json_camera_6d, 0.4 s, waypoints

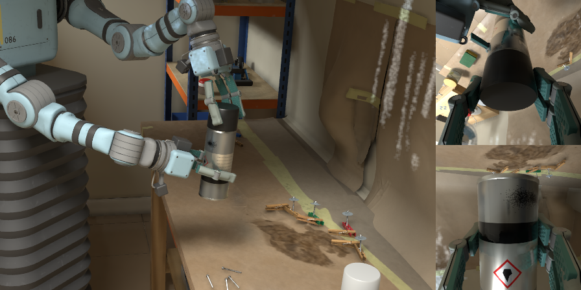R 6 57 1366, 82 22 52, -44 -33 83, 64. L 16 -66 1319, 27 96 7, 51 -20 84, 65. Camera 785, 5 -94 -35
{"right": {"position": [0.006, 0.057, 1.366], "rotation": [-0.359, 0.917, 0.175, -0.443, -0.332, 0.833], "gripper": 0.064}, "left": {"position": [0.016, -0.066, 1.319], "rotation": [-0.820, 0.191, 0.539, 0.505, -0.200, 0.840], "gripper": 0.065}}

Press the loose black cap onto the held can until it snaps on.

{"right": {"position": [0.008, 0.052, 1.364], "rotation": [-0.352, 0.920, 0.172, -0.443, -0.326, 0.835], "gripper": 0.054}, "left": {"position": [0.014, -0.053, 1.324], "rotation": [-0.822, 0.187, 0.539, 0.505, -0.199, 0.840], "gripper": 0.055}}
